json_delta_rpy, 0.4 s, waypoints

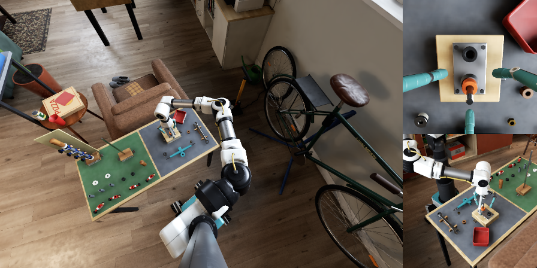R 586 -186 73, 0 0 -100, -61 -80 0, 82, tips 0 -47 199, 41 24 199, -41 24 199. Camera 38 -46 1166, 32 -26 -91, -63 -78 0

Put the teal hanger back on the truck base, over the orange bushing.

{"arm": {"position": {"x": -2.5, "y": 0.2, "z": 61.2}, "thumb": {"thumb_x": 0.0, "thumb_y": 0.4, "thumb_z": 0.1}, "index": {"index_x": 0.3, "index_y": 0.3, "index_z": 0.0}, "middle": {"middle_x": -0.4, "middle_y": 0.1, "middle_z": 0.0}}}
